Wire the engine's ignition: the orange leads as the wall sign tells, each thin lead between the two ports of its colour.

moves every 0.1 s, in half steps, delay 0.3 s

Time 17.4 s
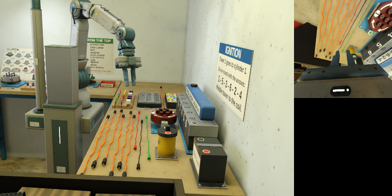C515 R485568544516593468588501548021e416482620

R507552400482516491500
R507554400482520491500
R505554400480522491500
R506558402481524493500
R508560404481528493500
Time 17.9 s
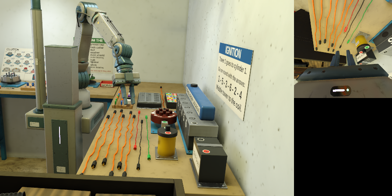C515 R486581516519586453592501538021e427488605

R506562404479530493500
R504562408479530495500
R505558414479528497500
R505554424481526497500
R505548439481520497500
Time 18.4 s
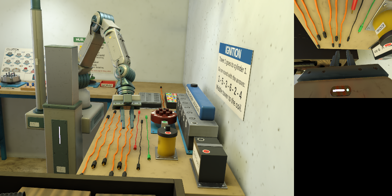C515 R487598491509575435599501515021e451502595

R503538453486514498500
R505528467488508498500
R503518479492504499500
hold
hold
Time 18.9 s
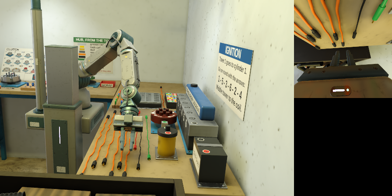C515 R487610475499566425600500499021e471522591

hold
hold
hold
hold
hold
R500512486
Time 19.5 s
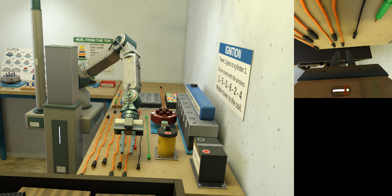C515 R487611475499564424600500499021e473524592

R500524472
R499536456
R499538450500498500500
R497536454
R499530464
R500524476
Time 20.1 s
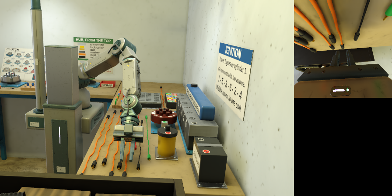C515 R487618466499565424600501499021e472531583

R500522484
R500518488
R501514494
R500506498
hold
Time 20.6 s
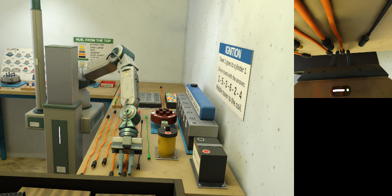C515 R487625460499565424600501499021e472538576

R500506498500500500500
hold
hold
R500504498
R499504496500500500479
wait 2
